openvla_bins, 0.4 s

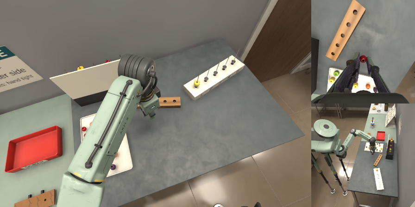R -21 39 580, 9 48 87, 54 71 -45, 18. Base. Camera 1486, -10 -47 -88

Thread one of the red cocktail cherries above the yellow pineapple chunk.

183 73 122 128 128 128 32 128 128 128
